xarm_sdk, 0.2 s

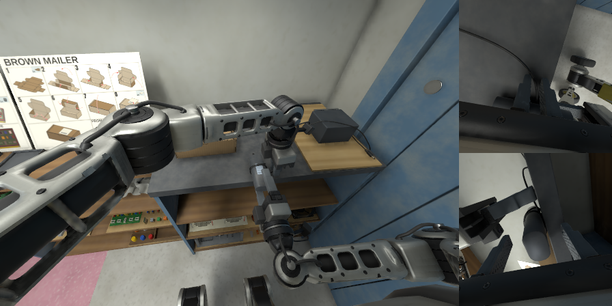R 368 -139 839, 100 -1 0, 0 9 -100, 78. L 414 -194 833, 0 -10 -99, -100 0 0, 15. Base. Camera 120 -10 1234, 69 -9 -72, -13 -99 0
right.set_servo_cartesian([368.4, -138.8, 838.6, -90.0, 5.0, -90.7])
right.set_gripper_position(604)
left.set_servo_cartesian([413.7, -194.4, 833.0, 179.9, -6.0, -90.1])
left.set_gripper_position(113)
base.move(0.0, 0.0, 0.0)

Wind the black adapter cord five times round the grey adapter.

right.set_servo_cartesian([368.6, -138.3, 838.4, -90.1, 3.1, -90.8])
right.set_gripper_position(295)
